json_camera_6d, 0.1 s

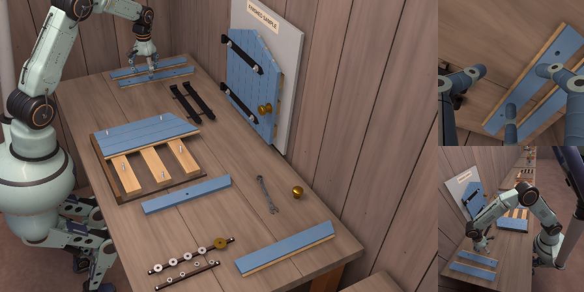R -307 -320 1883, -1 77 64, -43 -58 69, 76, tips 0 -46 146, 40 23 147, -40 23 147. Base. Camera 1070, 2 -76 -65
{"arm": {"position": [-0.307, -0.320, 1.883], "rotation": [-0.903, 0.265, -0.338, -0.430, -0.582, 0.690], "gripper": 0.076, "thumb": [0.000, -0.046, 0.146], "index": [0.040, 0.023, 0.147], "middle": [-0.040, 0.023, 0.147]}, "base": [0.000, 0.000, 0.000]}

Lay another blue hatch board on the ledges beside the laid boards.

{"arm": {"position": [-0.312, -0.351, 1.927], "rotation": [-0.903, 0.267, -0.338, -0.430, -0.569, 0.700], "gripper": 0.076, "thumb": [0.000, -0.045, 0.147], "index": [0.040, 0.023, 0.147], "middle": [-0.040, 0.023, 0.147]}, "base": [0.000, 0.000, 0.000]}
